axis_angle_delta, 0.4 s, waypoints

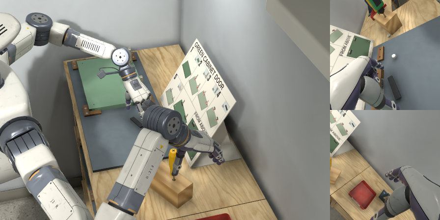R 435 -448 346, 0 0 -100, 100 0 0, 96, tips 15 -12 123, 21 106 124, 4 106 125, -13 107 122, -28 104 102. L 568 139 61, 0 0 -100, -10 99 0, 65, tips 15 8 124, 15 -101 125, 6 -44 74, -10 -40 66, -21 -40 59. Base. Camera -156 -1297 1328, 40 68 -61, 86 -51 0

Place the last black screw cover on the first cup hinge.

right position: 0.0 0.0 0.0
left position: 0.1 0.1 -0.5; rotation: -0.63 0.72 -0.29 0.3; gripper: 6.4; thumb: 0.0 -0.3 0.0; index: 0.0 0.3 0.0; middle: 0.0 0.0 0.0; ring: 0.0 0.0 -0.1; little: 0.0 0.0 0.0
base: 0.0 0.0 0.0
